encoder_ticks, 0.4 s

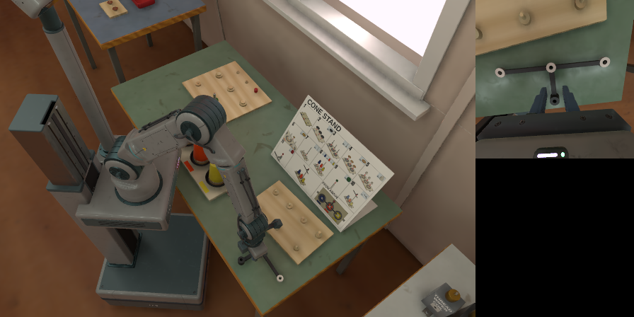R joints 11 40 -17 118 26 26 98, 462 -184 52, 1 1 -100, 56 -83 -1, 31. Torso joints 495. Base. Camera 444 -636 1236, -4 58 -82, 100 6 0
2178,2499,1860,3388,2348,2345,3159,31,495,0,0,2048

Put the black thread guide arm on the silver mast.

2209,2533,1892,3397,2367,2297,3124,31,495,0,0,2048
